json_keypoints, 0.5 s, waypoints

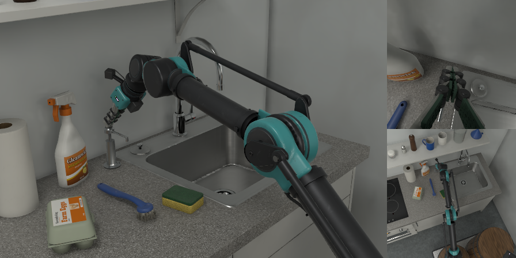R 59 -1053 1058, 4 -68 -73, -100 -6 0, 0. Camera 850 62 1561, -67 -65 -37, -69 72 -2
{"arm": {"points": [54.0, -971.8, 1146.2, 69.2, -1052.5, 1058.2, 49.2, -1053.8, 1058.2]}}

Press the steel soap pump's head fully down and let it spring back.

{"arm": {"points": [53.4, -971.8, 1132.7, 68.6, -1052.7, 1044.8, 48.7, -1054.0, 1044.8]}}
